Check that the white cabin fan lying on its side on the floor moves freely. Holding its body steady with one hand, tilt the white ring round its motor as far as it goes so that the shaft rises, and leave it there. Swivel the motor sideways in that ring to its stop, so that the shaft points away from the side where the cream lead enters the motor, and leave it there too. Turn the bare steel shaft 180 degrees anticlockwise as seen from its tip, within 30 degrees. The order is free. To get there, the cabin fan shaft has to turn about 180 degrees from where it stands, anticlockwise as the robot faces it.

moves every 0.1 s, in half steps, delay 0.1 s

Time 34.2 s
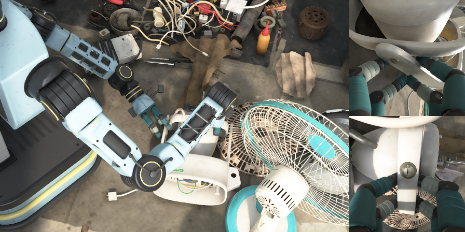C556 R535863490495597524507477597000t518494627i519507627m481506628r481493628e487812420 L500882494564541435507413452032t520520629i519472630m481495630r481505630e402817543

Ri499482491m499489495r499522486 Li502542479
Ri499482491m499489495r499522486 Lt499490496i501523492m500520488r500480488
Ri499482491m499489495r499522486 Lt500499500i500500501m500499500r500499500
Ri499482491m499489495r499522486 Lt500502500i500498500m500498500r500502500
Ri499482491m499489495r499522486 Lt500503500i500496500m500496500r500504500
Ri499482491m499489495r499522486 L497498503503500497500t500511500i500491499m500485500r500516500
Ri499483491m499489494r499523485 Lt499522501i500481500m500471501r500530501
Ri499483491m499489494r499523485 Lt499524501i500485500
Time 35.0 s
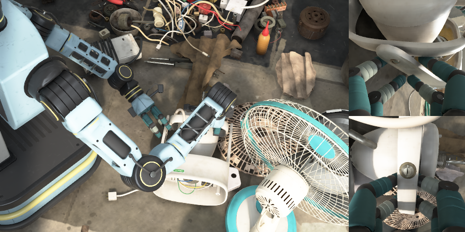C556 R535863490495597524507477597000t518494627i519506627m481506628r481493628e487812420 L500882494564541435506413451043t520525630i519466631m481489631r481511630e402817543

Ri499483491m499489494r499523485 Lt499520500i500495500m500482500r500518500
R500498497i499483492m499489495r499523485 Lt499507499i500505499r500511499
Ri499483492m499489495r499523485 Lt500494500i500509500r500508499
Ri499483492m499489495r499523485 Lt500489501r500507500
Lt500490501r500506500
